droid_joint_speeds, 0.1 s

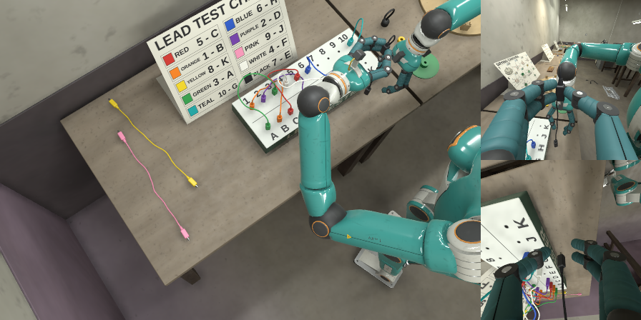R joints 79 70 -68 122 84 -62 -86, 429 -129 112, 12 35 -93, -91 41 4, 31, tips 0 -24 145, 12 24 146, -12 24 146. L joints 64 30 -13 98 111 -73 50, 455 -33 373, -17 -97 -14, -98 17 0, 9, tips 0 12 143, 12 -14 146, -12 -13 145. Torso joints 456. Base. Camera 327 643 1351, 21 -24 -95, -77 -64 0

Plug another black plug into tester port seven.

[0.17, -0.43, -0.06, -0.40, 0.11, -0.21, -0.14, 0.83, 0.000, 0.055, -0.023, 0.000, -0.049, -0.015, 0.000, -0.043, -0.010, 0.00, 0.00, 0.00, -0.01, 0.00, 0.00, 0.00, 1.00, 0.000, 0.000, 0.000, 0.000, 0.000, 0.000, 0.000, 0.000, 0.000, 0.000, 0.000, 0.000, 0.00]
